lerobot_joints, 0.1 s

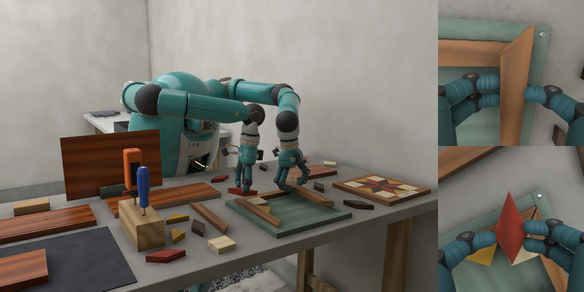R joints 100 50 -82 86 94 -88 -85, 522 -159 65, -8 -10 -99, -79 62 0, 29, tips 0 -25 130, 12 21 131, -12 21 131. L joints 105 25 -87 60 -90 84 132, 578 32 37, 4 16 -99, 25 95 16, 23, tips 0 22 129, 12 -18 130, -12 -18 130. Torso joints 447. Base. Camera 1235 -932 432, -71 67 -21, 69 72 -1
{"right_j1.pos": 100.1, "right_j2.pos": 50.4, "right_j3.pos": -82.3, "right_j4.pos": 86.4, "right_j5.pos": 94.0, "right_j6.pos": -87.5, "right_j7.pos": -84.9, "right_grip.pos": 23, "right_thumb_x.pos": 0.0, "right_thumb_y.pos": -25.1, "right_thumb_z.pos": 130.0, "right_index_x.pos": 11.5, "right_index_y.pos": 21.2, "right_index_z.pos": 130.9, "right_middle_x.pos": -11.5, "right_middle_y.pos": 21.0, "right_middle_z.pos": 131.0, "left_j1.pos": 105.0, "left_j2.pos": 24.5, "left_j3.pos": -87.4, "left_j4.pos": 59.5, "left_j5.pos": -90.0, "left_j6.pos": 84.1, "left_j7.pos": 132.4, "left_grip.pos": 18, "left_thumb_x.pos": 0.0, "left_thumb_y.pos": 21.9, "left_thumb_z.pos": 129.2, "left_index_x.pos": 11.5, "left_index_y.pos": -17.9, "left_index_z.pos": 130.3, "left_middle_x.pos": -11.5, "left_middle_y.pos": -17.8, "left_middle_z.pos": 130.4, "t1.pos": 446.5, "forward.pos": 0.0, "left.pos": 0.0, "turn_left.pos": 0.0}

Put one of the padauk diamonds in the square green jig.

{"right_j1.pos": 100.2, "right_j2.pos": 50.6, "right_j3.pos": -82.4, "right_j4.pos": 87.0, "right_j5.pos": 93.5, "right_j6.pos": -87.3, "right_j7.pos": -84.8, "right_grip.pos": 11, "right_thumb_x.pos": 0.0, "right_thumb_y.pos": -12.6, "right_thumb_z.pos": 123.4, "right_index_x.pos": 11.5, "right_index_y.pos": 10.8, "right_index_z.pos": 126.0, "right_middle_x.pos": -11.5, "right_middle_y.pos": 10.6, "right_middle_z.pos": 126.1, "left_j1.pos": 105.0, "left_j2.pos": 24.5, "left_j3.pos": -87.4, "left_j4.pos": 59.6, "left_j5.pos": -90.0, "left_j6.pos": 84.0, "left_j7.pos": 132.4, "left_grip.pos": 6, "left_thumb_x.pos": 0.0, "left_thumb_y.pos": 10.5, "left_thumb_z.pos": 124.7, "left_index_x.pos": 11.5, "left_index_y.pos": -6.3, "left_index_z.pos": 124.0, "left_middle_x.pos": -11.5, "left_middle_y.pos": -6.3, "left_middle_z.pos": 123.7, "t1.pos": 446.6, "forward.pos": 0.1, "left.pos": 0.0, "turn_left.pos": 0.0}
